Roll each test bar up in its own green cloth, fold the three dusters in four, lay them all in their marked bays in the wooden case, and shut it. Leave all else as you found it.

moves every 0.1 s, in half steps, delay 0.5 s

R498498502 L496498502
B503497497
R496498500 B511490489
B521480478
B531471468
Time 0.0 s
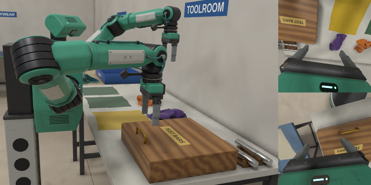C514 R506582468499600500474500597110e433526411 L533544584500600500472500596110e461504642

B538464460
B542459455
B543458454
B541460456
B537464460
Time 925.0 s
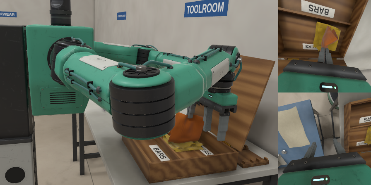C514 R550579429500600500469500595060e496533354 L553600525493598519470480593003e503542593

L506522473
L506522473500500500500
L505524471
L507526471
L508526473e506508455
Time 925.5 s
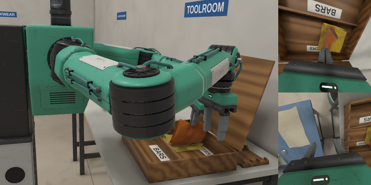C514 R550579429500600500469500595060e496533354 L555606517492597523470476592003e506544582

L508524473
L508524473
L505526471
L505526471
L507524469
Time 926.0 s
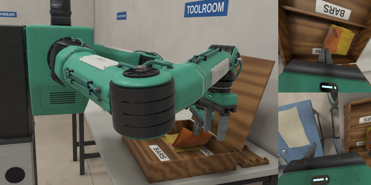C514 R550579429500600500469500595060e496533354 L558613509492597523470476592003e507548573

L507524467
L507526467
L507524469
L508520473
L504516480
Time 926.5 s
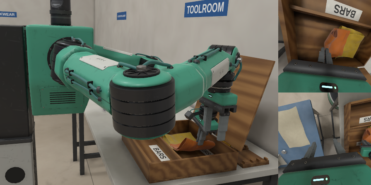C514 R550579429500600500469500595060e496533354 L560620501492597523470476592003e507551562

L501508490
hold
hold
hold
hold
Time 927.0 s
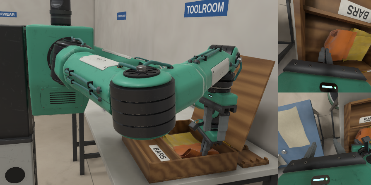C514 R550579429500600500469500595060e496533354 L563627493492597523470476592003e506555549

hold
L499500494496500500500
L501506488494500499500
L501508486492500497500
L501506488492500497500
L499502494
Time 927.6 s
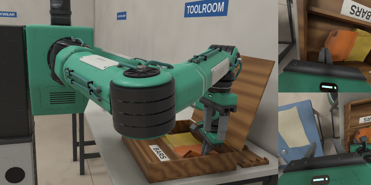C514 R550579429500600500469500595060e496533354 L563628492493597523470476592003e505556547

hold
hold
hold
L498498502500500500510
L498498502500500498514
